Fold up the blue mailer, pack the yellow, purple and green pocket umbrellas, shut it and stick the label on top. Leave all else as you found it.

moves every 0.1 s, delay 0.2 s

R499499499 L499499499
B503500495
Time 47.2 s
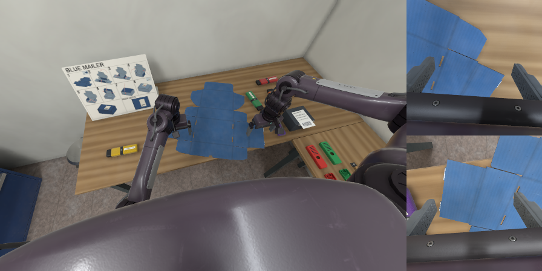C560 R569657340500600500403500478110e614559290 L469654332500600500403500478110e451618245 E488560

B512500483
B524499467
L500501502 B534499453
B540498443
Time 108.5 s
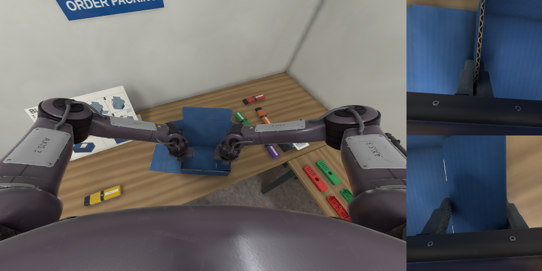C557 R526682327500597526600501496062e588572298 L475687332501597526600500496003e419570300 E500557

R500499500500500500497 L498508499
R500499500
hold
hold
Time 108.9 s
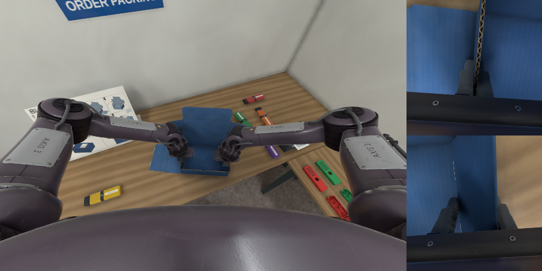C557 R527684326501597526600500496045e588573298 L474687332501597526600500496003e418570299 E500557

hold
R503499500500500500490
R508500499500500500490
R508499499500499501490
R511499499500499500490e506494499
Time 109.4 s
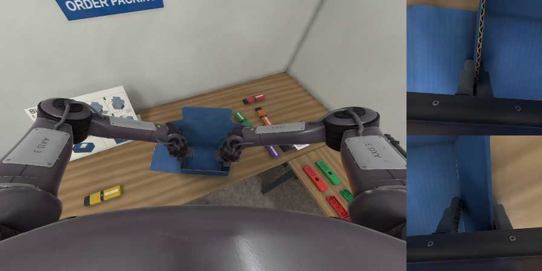C557 R528684326501597526600500496036e588573298 L475687332501597526600500496003e418570299 E500557

R510500499500500499472
hold
hold
hold
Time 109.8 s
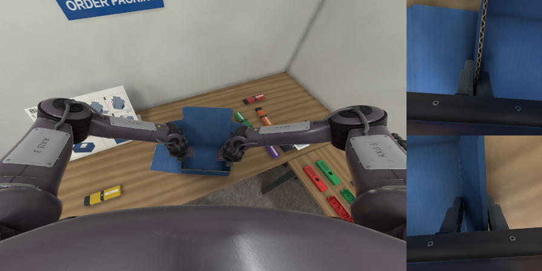C557 R531684326501597526600501496024e590571297 L475687332502597526600499496003e418570299 E500557

hold
hold
R497499500500500500496
R497499500500500501504
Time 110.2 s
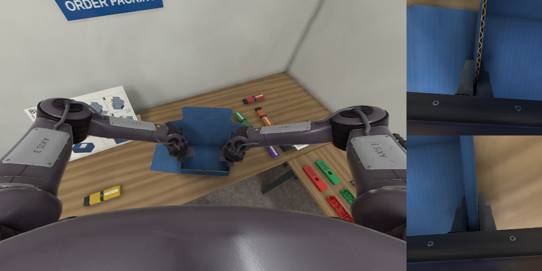C557 R532684326502597526600500496010e591571297 L475687332502597526600499495003e418570299 E500557

R496499500500499501500
hold
R496500499500499501490 L496508498501500501512
R496504499 L496507498504500500500
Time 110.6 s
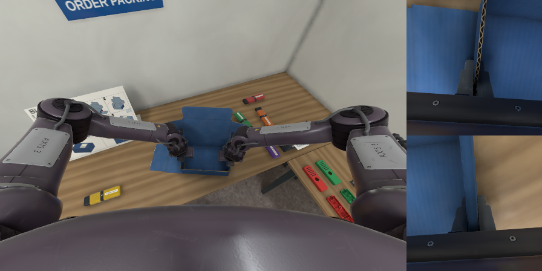C557 R532684326502597526600499496009e590571297 L475687332502597526600499496003e418570299 E500557

R496508499 L496505498507500500500
R497512498 L497502498508500500500
R497516498 L498494499
R498520498 L499480497
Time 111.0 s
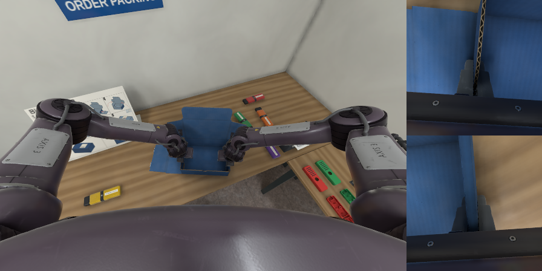C557 R532684327501597526600500497008e590572297 L474687332501596528600500496007e417570299 E500557

R498523498 L500465499e488478501
L500456499500500500500
L497458499
R498522497 L491470500499500500500
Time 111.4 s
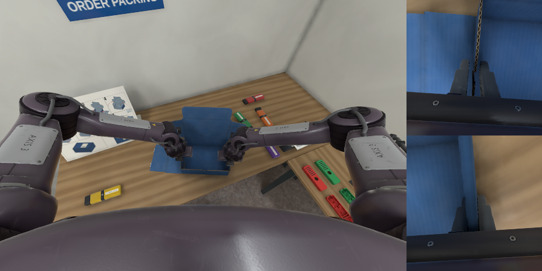C557 R532685328501596527600500497009e590572299 L474676331501595532600500496015e414565300 E500557

L481484500498500500500
L467496501
L455503503498500500500
L448505503498500500500e465490476
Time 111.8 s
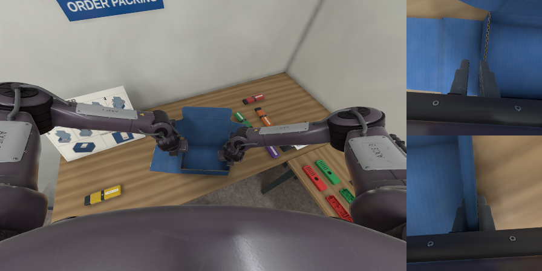C557 R532685328501596527600500496008e590572298 L468664331501595530600500496015e407557298 E500557

L447505503498500500500e466494472
L447506502498500500500e466501467
L449510502498500500500e472502470
L457517502e484506479
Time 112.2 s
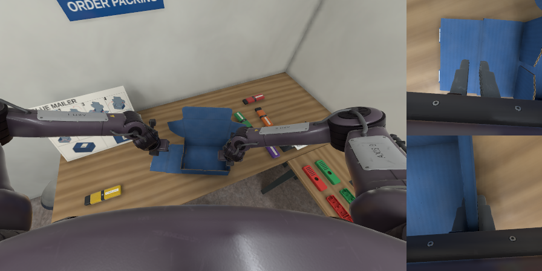C557 R532685328501596527600500496008e590572298 L446666331501596528600500496015e393554288 E500557

L468524503499500500500e491513486
L478531502e498516494
L486533502e504517501
L491529502
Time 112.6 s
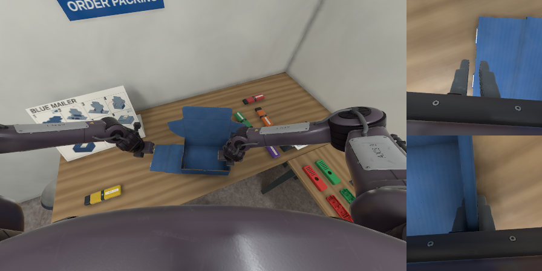C557 R532685328501596527600500496008e591572298 L429674331501597526600500496015e384557277 E500557

L494521501
L497510501
hold
hold
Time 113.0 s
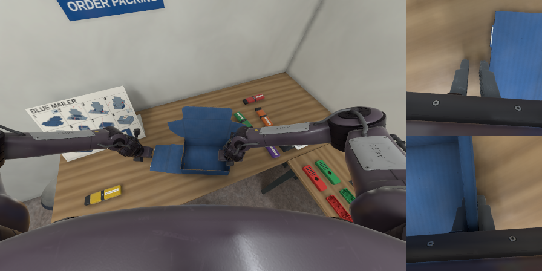C557 R532685328501596527600500496008e591572298 L425685331501597526600500496015e386563278 E500557

hold
hold
L501501502
L501501503
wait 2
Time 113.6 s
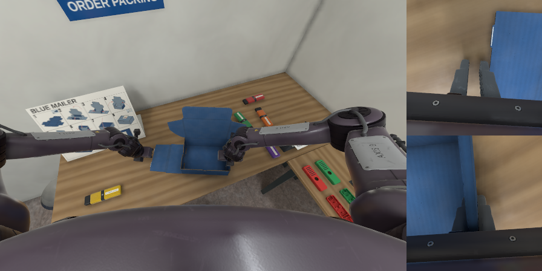C557 R532685328501596527600500496008e591572298 L425686332501596526600500496015e386564278 E500557

R498517497499500500507
R498513497499500500505
R498508497
R497504497
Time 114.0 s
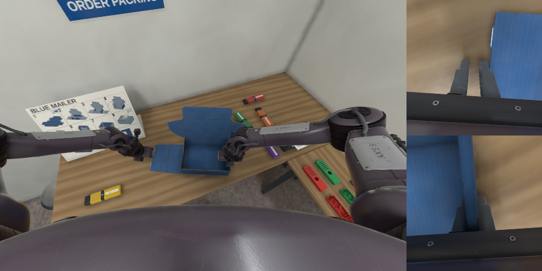C557 R532685328501596527600500496008e591572298 L425686332501597526600500496015e386564278 E500557

R497499498
R499496498
R501495498 L501499498
R501497498500501501500
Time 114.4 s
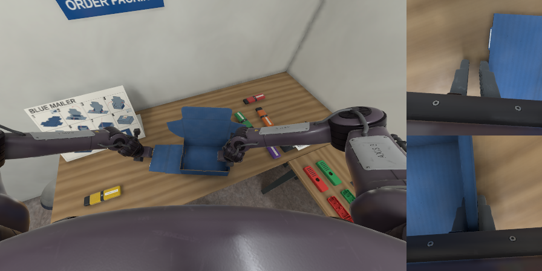C557 R532684326502597526600499496009e591572296 L425685330501597526600500496015e386563276 E500557

hold
hold
R500500499
hold
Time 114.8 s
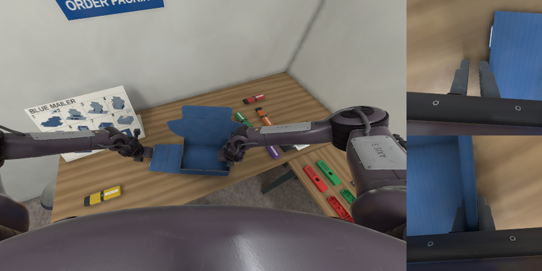C557 R532683326502597526600500496009e591571296 L425685330501597526600500496015e386563276 E500557

hold
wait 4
R501504499500500501510
R501509499
R501511499
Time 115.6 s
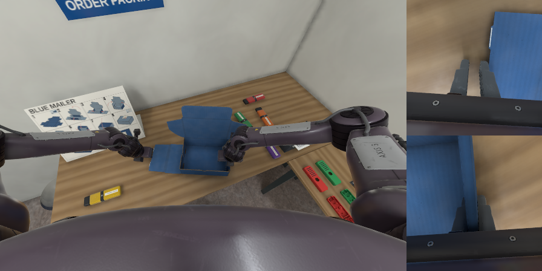C557 R532684326501597526600500496009e591571296 L425686330501597526600500496015e386563276 E500557

R501513498
R501515499
R502518499501500499491
hold
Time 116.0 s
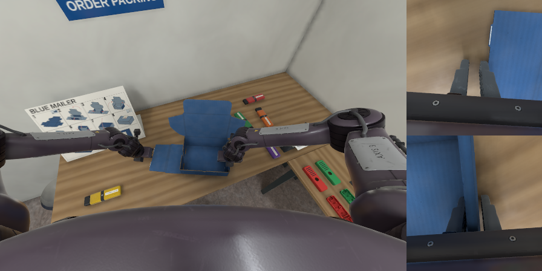C557 R531686326500597524600501496019e591573297 L425686331501597526600500496015e386563277 E500557

hold
R503516501
R502516501505500499497
hold
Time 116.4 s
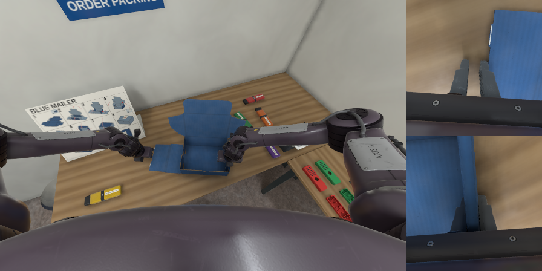C557 R532687326501598522600500496011e590573298 L425686331501597526600500496015e387564278 E500557

R502515501505500500495
hold
hold
R502515501505500500508
hold
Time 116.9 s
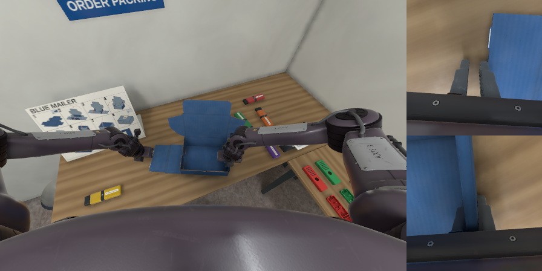C557 R532687326501598522600500496008e590573298 L425686331501597526600500496015e387564278 E500557

hold
hold
hold
hold
hold
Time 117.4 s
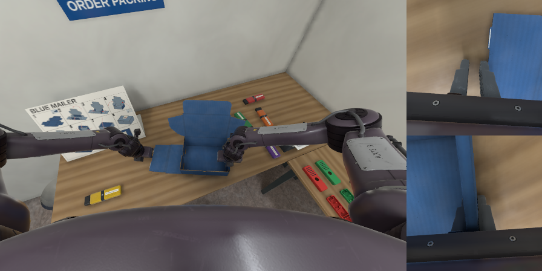C557 R532687326501598522600500496009e590573298 L425686331501597526600500496015e387564278 E500557

R501515501504500500508
hold
hold
hold
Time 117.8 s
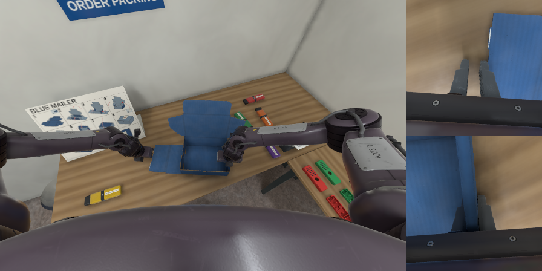C557 R532687326501598522600499496009e590573298 L425686331501597526600500496015e387564278 E500557

R502515501
hold
hold
hold
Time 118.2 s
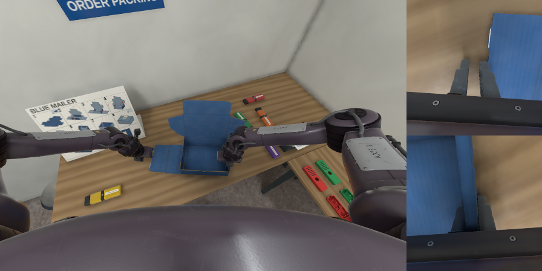C557 R532687326502597522600499496009e590574298 L425686332501597526600500496015e387564278 E500557

hold
hold
L499501498
L498503497500499500500
L499506497
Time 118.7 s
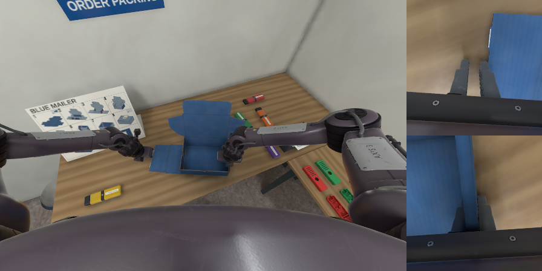C557 R532687326502597522600499496009e590574298 L425686331501597526600500496015e387564278 E500557

L501507499
L504505500
L507502500
L509501500
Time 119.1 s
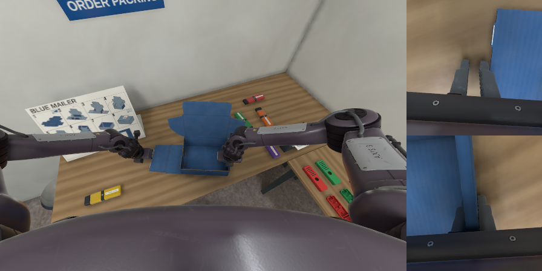C557 R532687326502597522600499496009e590574298 L425688330501597526600499497015e387565278 E500557

L510501500
hold
L507500500
L507495500499500496500
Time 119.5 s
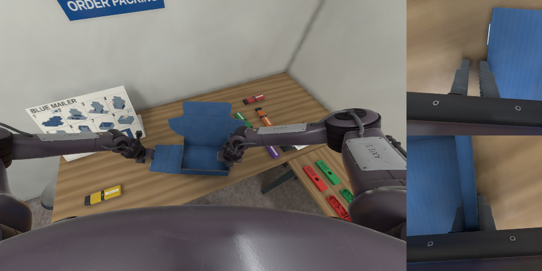C557 R532687326502597522600499496009e590574298 L427688330500597526600501497014e388565279 E500557

L508488500499500492500
L509483500500501487500
L511482500500501483500
L514481500499501481500
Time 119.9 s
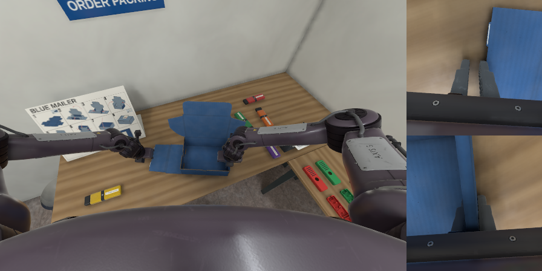C557 R532687326502598522600499496009e590573298 L427686330504597525600496498013e386564277 E500557

L517481500499501482500
L519483500500500487500
L521486500
L525490500500501501500
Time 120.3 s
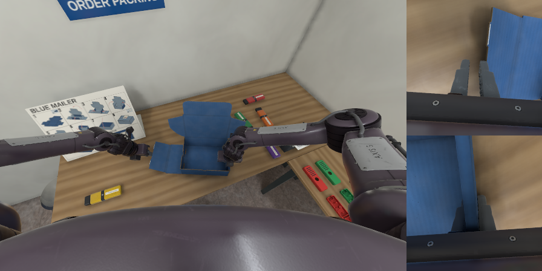C557 R532687326502598522600499496009e590574298 L430678330528593525596472497014e381561269 E500557

L526494500500500506500
L525492500500500506500
L523487499500500504500e507496512
L523482499500500501500e504494508
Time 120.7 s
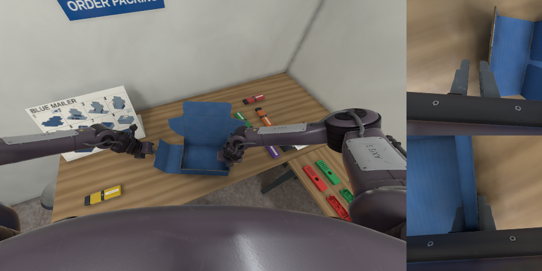C557 R532687326501598522600500496009e590574298 L439674330528593525596472497014e381560270 E500557

L524479499500500498500e502495504
L523481499500500496500e501496502
L520485499500501495500e500496501
L513491500
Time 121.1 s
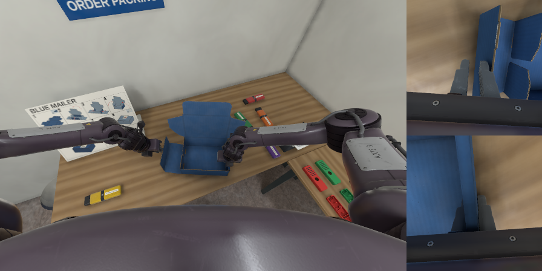C557 R532687326501598522600500496009e590574298 L448666330526593525596474497014e383558273 E500557

hold
L502500500500500499500
hold
hold
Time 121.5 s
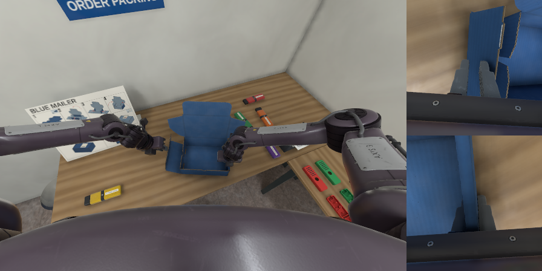C557 R532687326501598522600500496009e590574298 L453662330530592525595470497014e383557274 E500557

L503501500499500496540
L504501500499500491540
L505501500500500490540
L506501500500500491540
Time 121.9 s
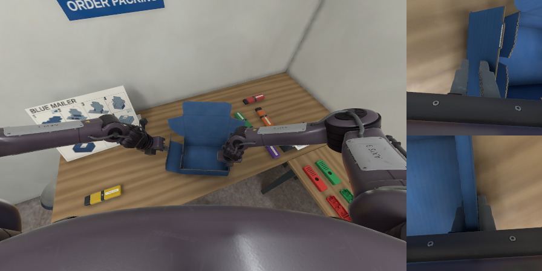C557 R532687326501598522600499496009e590574298 L454662330533591525594467497014e382557273 E500557

L511501500499500493540
L516501499499500494536
L523500499500500496500
L526501499500500498500
